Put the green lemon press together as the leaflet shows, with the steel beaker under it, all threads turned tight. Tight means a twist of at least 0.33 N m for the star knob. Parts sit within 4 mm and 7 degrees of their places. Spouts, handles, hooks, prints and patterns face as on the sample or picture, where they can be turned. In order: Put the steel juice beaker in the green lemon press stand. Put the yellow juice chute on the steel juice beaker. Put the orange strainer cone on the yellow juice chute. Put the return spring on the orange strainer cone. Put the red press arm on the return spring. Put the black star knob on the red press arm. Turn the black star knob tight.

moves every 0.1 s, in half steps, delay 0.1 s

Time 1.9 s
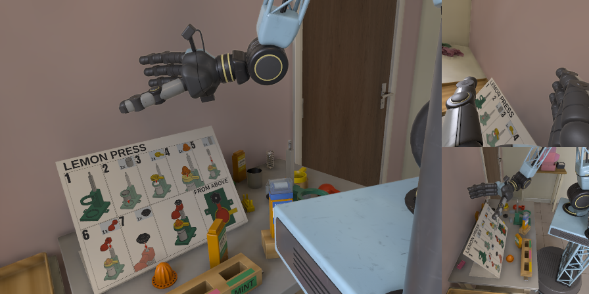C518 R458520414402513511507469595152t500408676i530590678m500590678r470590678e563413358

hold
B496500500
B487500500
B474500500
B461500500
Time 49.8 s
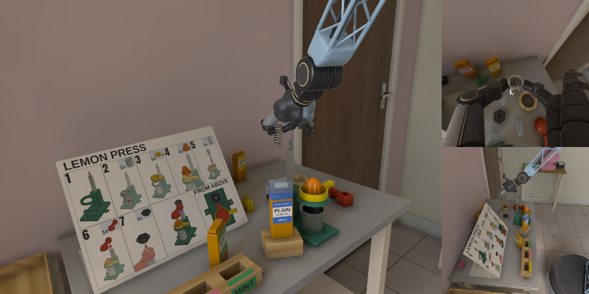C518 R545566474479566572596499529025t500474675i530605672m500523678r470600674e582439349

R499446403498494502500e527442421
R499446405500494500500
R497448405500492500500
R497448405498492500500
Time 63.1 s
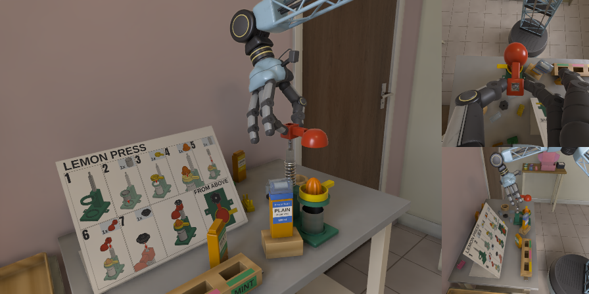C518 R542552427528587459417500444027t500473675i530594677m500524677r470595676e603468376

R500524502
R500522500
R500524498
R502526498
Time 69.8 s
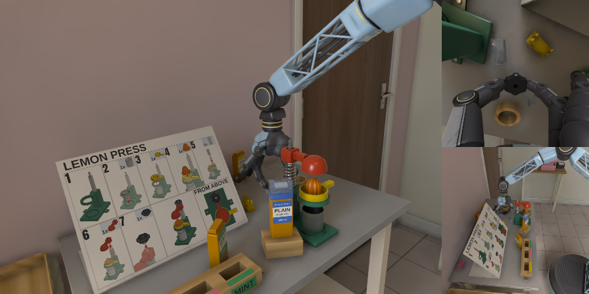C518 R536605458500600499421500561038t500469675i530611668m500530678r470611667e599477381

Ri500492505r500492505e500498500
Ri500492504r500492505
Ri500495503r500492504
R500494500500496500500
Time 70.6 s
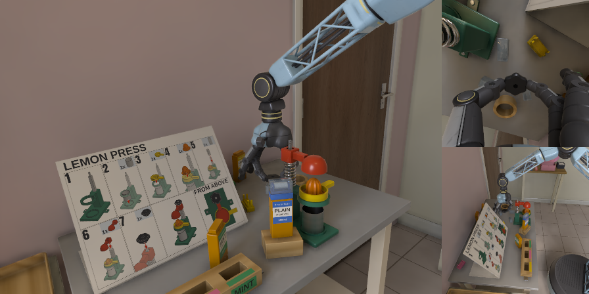C518 R536598458500600499414501551038t500469675i530596676m500530678r470596676e601474379

R500386500500422500500e532472482
R500384500500420500500e528474481
R500384500500420498500e522474482
R498384498498420498500
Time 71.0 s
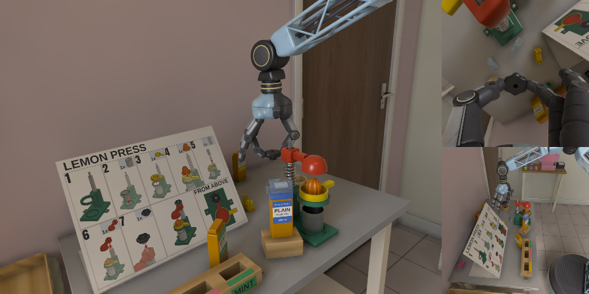C518 R536575458500600500400500501038t500469675i530595676m500530678r470594676e607468375

R500384500498420500500
R500384500498420500500
R500386498500420500500
R499388494500418500500e509488489
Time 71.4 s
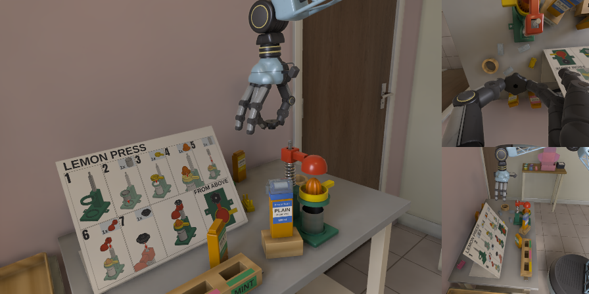C518 R536552457501600500416500446038t500469675i530594676m500530678r470594676e610463372

R503404474500416500500e522484484
R512428451498414498500e537478476
R519466422498412498500e558472467
R521504404498414500500e575476464
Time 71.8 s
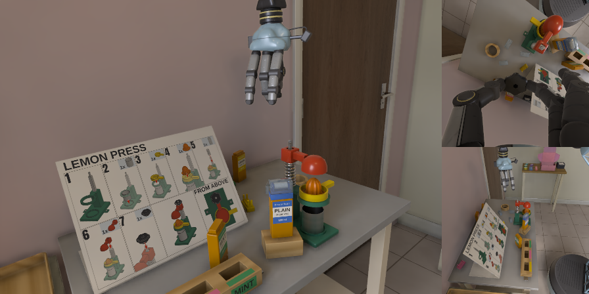C518 R537532453501600500460501408038t500469675i530594676m500530678r470594676e615459368

R521546406498414500500e578494473
R518570418498418500500e572516488
R514584435498428500500
R512578453498442502500
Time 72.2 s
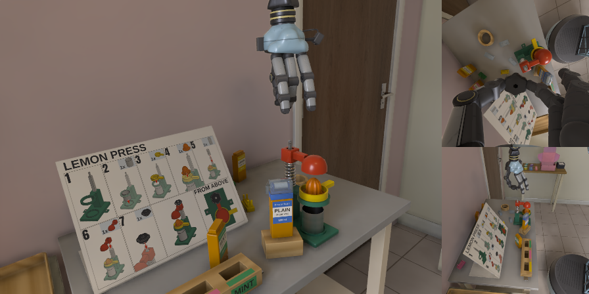C518 R541538434501600501520501402038t500469675i530594676m500530678r470594676e630457362

R507564473498466502500
R503548488498488500500
R498526496
hold
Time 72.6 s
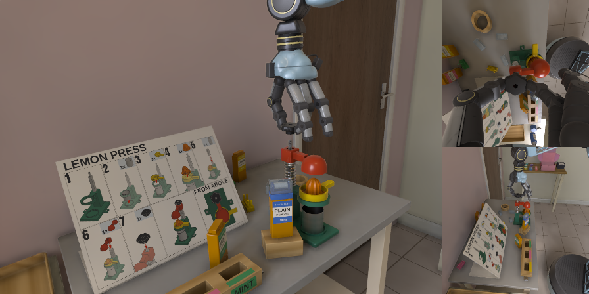C518 R542552428501600500546500411038t500469675i530594676m500530678r470594676e636462364

R500500500
hold
hold
R500502500
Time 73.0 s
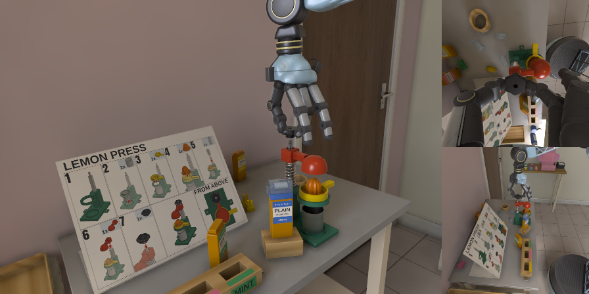C518 R542553427501600500546500411038t500469675i530594676m500530678r470594676e636462364

R500508500498500502500
R500512500
R500514502
R500512500
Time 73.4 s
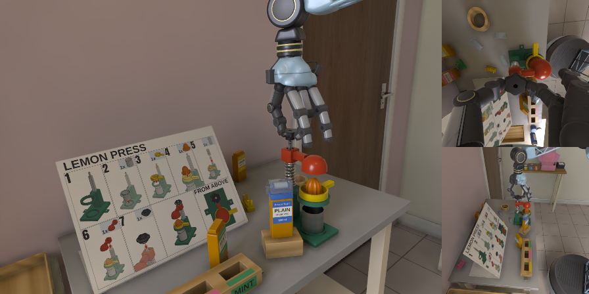C518 R542555428500600499546499411038t500469675i530594676m500530678r470594676e636463365

R500512500
hold
hold
R500500498
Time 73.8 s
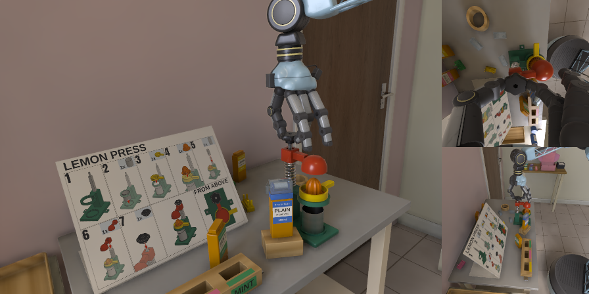C518 R542557428500600499546499411038t500469675i530594676m500530678r470594676e636464366

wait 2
R500504500
R500510500
R500514500e503510506
R500512500500504500500e503508506
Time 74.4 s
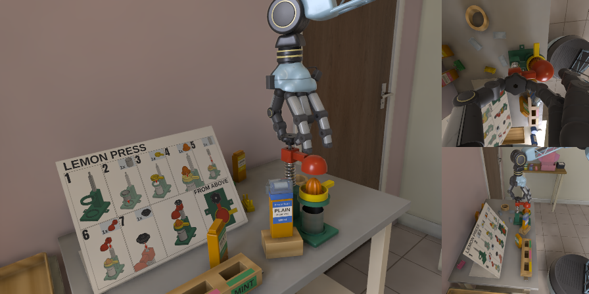C518 R542558427500600499546499411038t500469675i530594676m500530678r470594676e636464366

R500508500500524500500e496494498
R500502500500550500500e487478488
R500502498500574500500
R500502498500588500500
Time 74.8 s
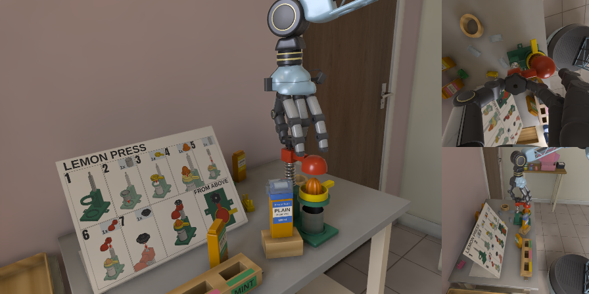C518 R542559428500600499524499403038t500469675i530594676m500530677r470594676e635464366

R500502498500596498500e470460478
R500502498500598498500
R500502498500598500500
R500502498500600500500
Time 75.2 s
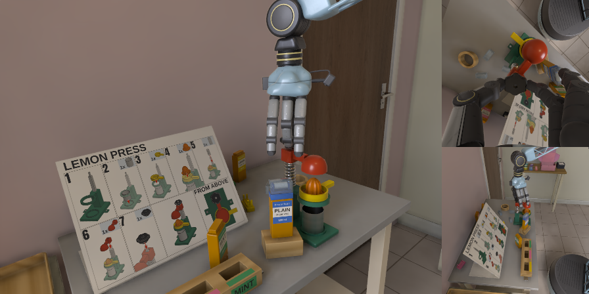C518 R542559427500600499459499409038t500469675i530594676m500530677r470594676e630455361

R500502498500600500500e466464478
R500502498500600500500
R500502498500600500500
R500502498500600500500
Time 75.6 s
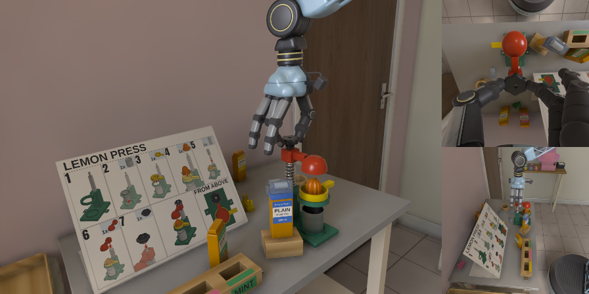C518 R542560427500600499410500457038t500469675i530594676m500530677r470594676e623448356

R498502498498598500500e460472481
R498502498498598500500
R498502498500600500500
R498502498500600498500e460476479
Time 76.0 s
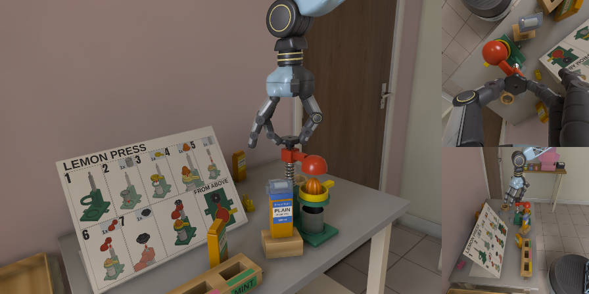C518 R542560427500600499403500525038t500469675i530594676m500530677r470594676e614441352

R498502500500600498500
R498502500500598500500
R498502500500598500500
R498502500500600500500e464486484
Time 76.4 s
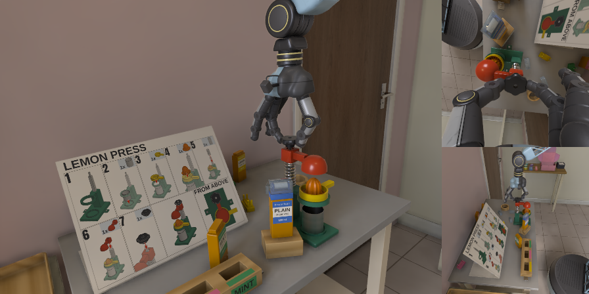C518 R542560427500600499442500581038t500469675i530594676m500530677r470594676e606437348

R498502500500600500500
R498502500500600500500
R498502500500600500500
R498502500498600498500e465492490
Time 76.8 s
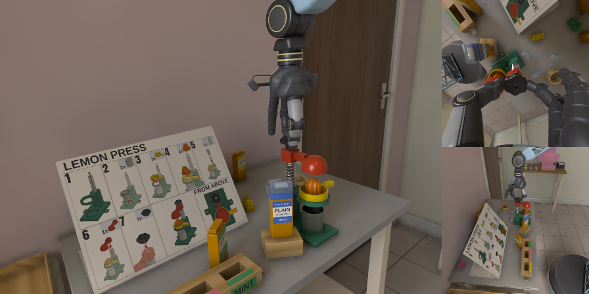C518 R542560427500600499508501600038t500469675i530594676m500530677r470594676e599434344

R498502500498598500500
R498502502500598500500
R500502500500598500500
R500502502500600500500
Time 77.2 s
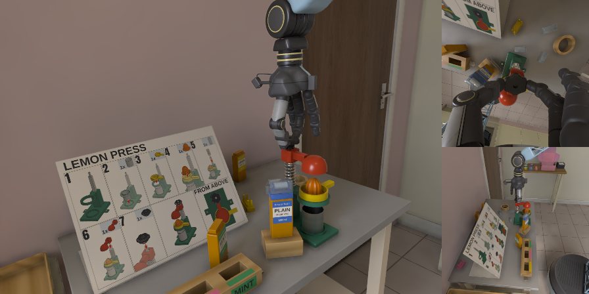C518 R542560427500600499570500571038t500469675i530594676m500530677r470594676e592432341

R500502502500600500500e469496490
R500500502500600500500
R500502502500598500500
R500502500500598500500
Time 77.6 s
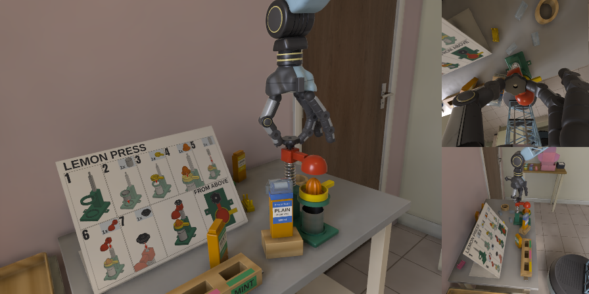C518 R542560428500600499600500509038t500469675i530594676m500530677r470594676e585430339

R500502500500600500500
R500502502498600500500e473500493
R500500500498592500500
R500502500500580500500
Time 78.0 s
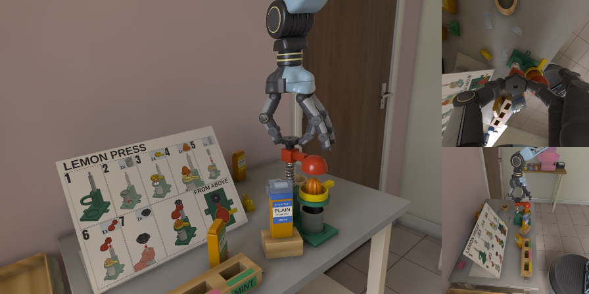C518 R542560428500600499582500443038t500469675i530594676m500530677r470594676e579430337

R500502500500558498500
R502500500500530500500
R502500500500508500500
hold
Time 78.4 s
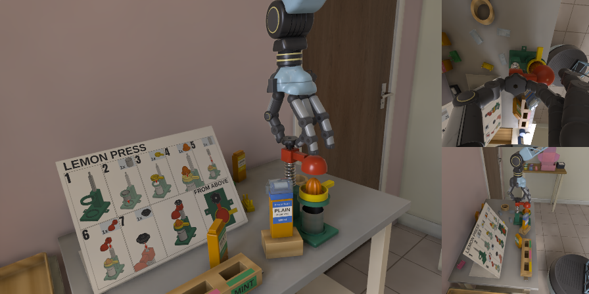C518 R542560428500600499558499419038t500469675i530594676m500530677r470594676e575430335

hold
Rt500513496m500479493
Rt500501500m500498500
Rt500499500m500501500
R500500500
Rt500500499
R500500500500496500500t500499500m500501500
R500498500500482500500t500496500m500504500
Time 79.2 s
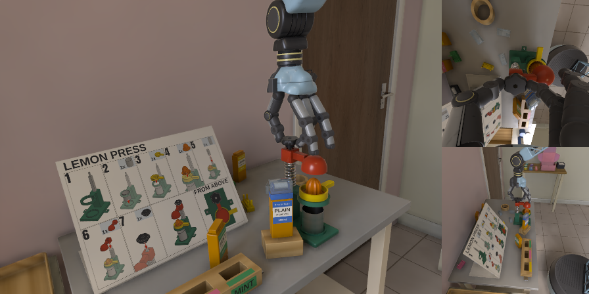C518 R542560428500600499559499419042t500466675i530594676m500532678r470594676e575430335

R500496500500460500500t500491500i500515492m500508500r500514493
R500496500500434500500i500517491r500520489
R500498500500416500500t500495500i500520487r500522487e531500510
R500500500500408502500i500516489r500516489
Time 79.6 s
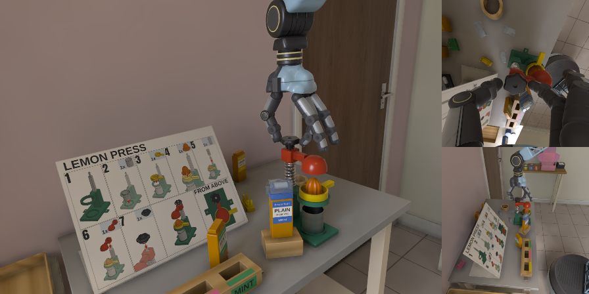C518 R542559428500600499578499437055t500460675i530605671m500538678r470605671e577430336

R502500500500404502500i500514490r500512491
R500500500500404502500
R500500500500404500500i500504496r500504496
R500500500500406500500r500502498e533504512
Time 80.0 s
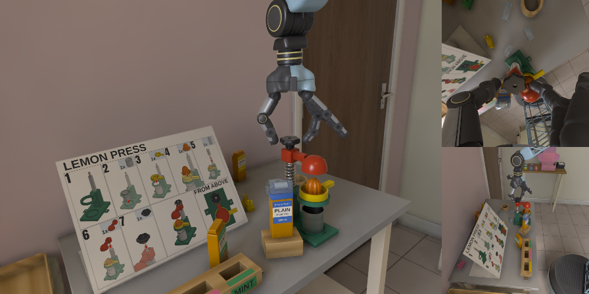C518 R542559428500600499600500499058t500459675i530623658m500540678r470623659e583430338

R500500500500404502500i500503497
R500500500500402502500
R500502500500402502500i500505496
R498500498500402500500i500505496
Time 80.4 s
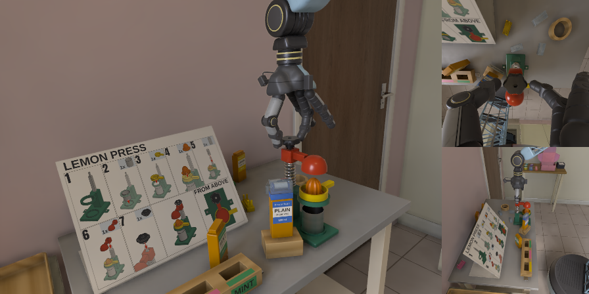C518 R542559428500600499578501563058t500459675i530621660m500540678r470624657e590431341

R500500498500400500500e537510514
R500500500500400500500i500501499
R502502500500402502500i500501499
R500500500500402502500
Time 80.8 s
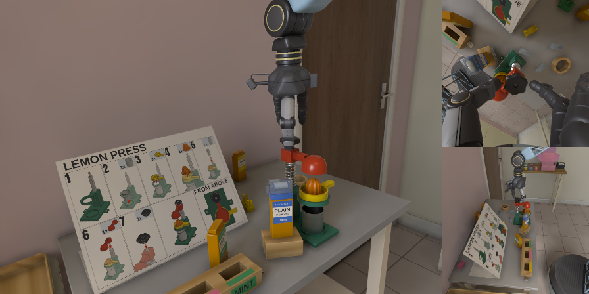C518 R542559427501600499518501598058t500459675i530624658m500540678r470624657e596433344

R500498500500400502500e540514517
R500498500500400500500
R502502500500402500500
R500500498500402500500e542520521
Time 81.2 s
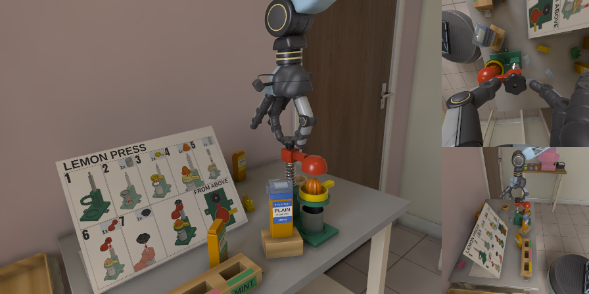C518 R542559428500600499450501587058t500459675i530623658m500540678r470624657e604436347

R498500498500400502500
R502500500500400502500
R500502500500402500500
R500500500500402500500
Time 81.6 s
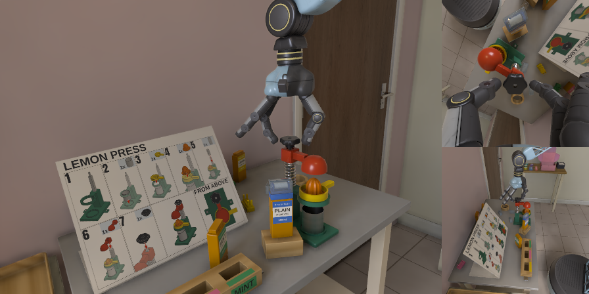C518 R542559427500600499406500533058t500459675i530623658m500540678r470624657e612440351

R500500500500400500500e541532525
R502500500500400500500
R500502500500402500500
R498500500500402500500e539536525
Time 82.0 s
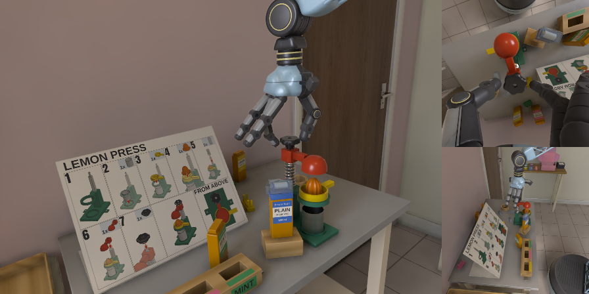C518 R542559427500600499407500464058t500459675i530623658m500540678r470624657e620446355

R500500500500404500500
R502500500500404500500
R500502500500404500500
R498500500500404500500e535544524
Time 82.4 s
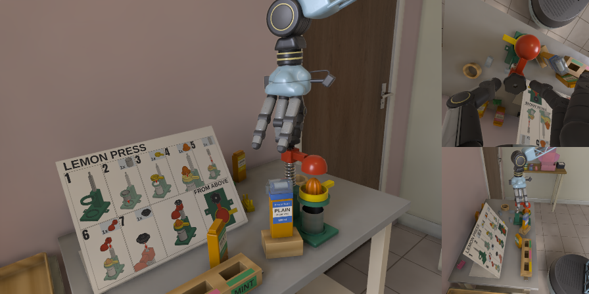C518 R542559427500600499452500413058t500459675i530623658m500540678r470624657e628453360

R500500500500406500500
R502500500500406500500
R500500500500406500500m500499500
R500502500500420500500t500503500m500496500e524542521
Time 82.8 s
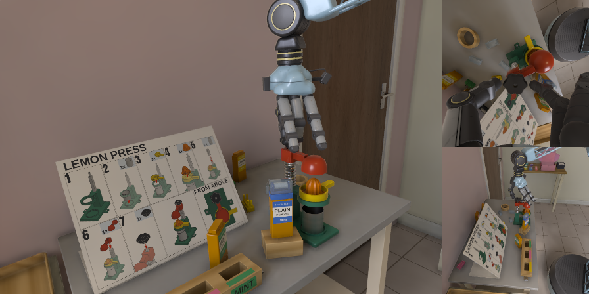C518 R542559427500600500517499401058t500459675i530623658m500540678r470624657e634461364

R500502500500440500500t500504500i500501499m500493499r500499501
R500500500500466500500t500500501m500500501r500501500
R498498498500486500500t500502500m500499500
Rt500508499i500500499m500488498r500497502
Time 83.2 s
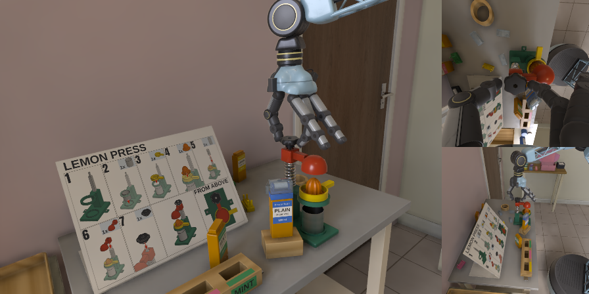C518 R542559427500600500559500419051t500461676i530623659m500535677r470624657e638467367

R500502500t500501500i500502498m500499500r500499500
Rm500501500
Rt500501501m500503501
R502502500t500506500
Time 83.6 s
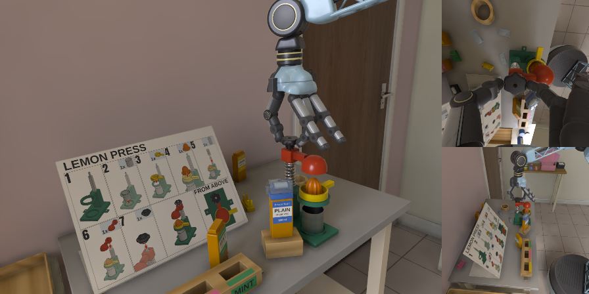C518 R542559427500600499560499420047t500463675i530621661m500533678r470619662e638467367

Rt500510500m500501500
R500500500500502500500t500505499m500492499r500505496
R500500500500516500500t500513496i500499500m500476493r500502498
R500500498498536500500t500523491i500496503m500462485r500498501
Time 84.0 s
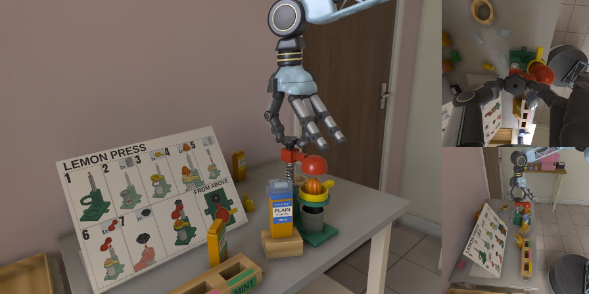C518 R542559428500600500559500419043t500467676i530621660m500534678r470619662e638468367

R500500498500560500500t500528489i500493505m500457481r500494505
R500500500500580500500t500528489i500494504m500459482r500494505e480466484
R500498498500592500500t500530488i500496503m500457480r500495503
R500498500500596500500r500496503
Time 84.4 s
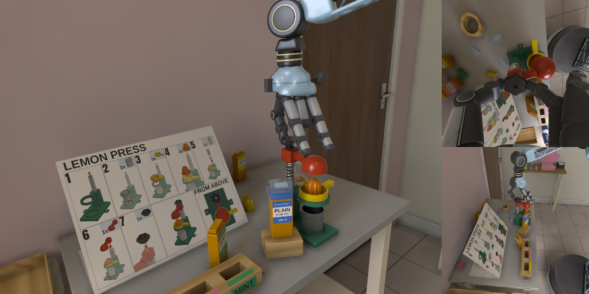C518 R542560427500600499524499403038t500468675i530610669m500529677r470613667e635462365

R500498498500596498500i500501499r500496502e468458478
R500498498500596498500r500495503
R500498500500596500500
R500498498500598500500r500495503
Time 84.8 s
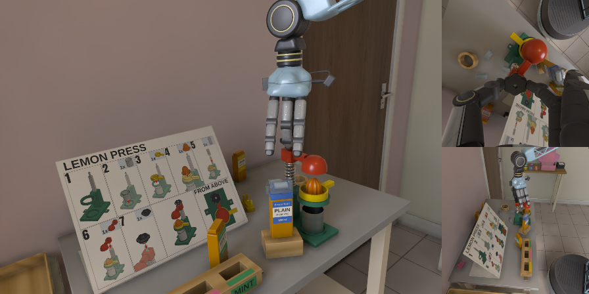C518 R542560427500600499458499409037t500469675i530606672m500529677r470607670e629454361

R500498498500598500500r500495503e466466478
R500498500500596500500
R500498500500598500500
R498498500500600498500
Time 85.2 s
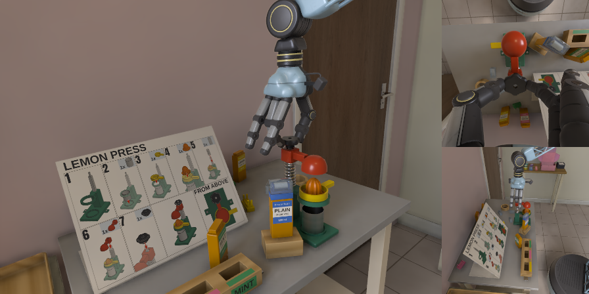C518 R542560427500600499410499457037t500469675i530603673m500529677r470602673e622447356

R498498500500600498500e458472479
R498498500500600500500
R500498500500600500500
R500498500500602498500
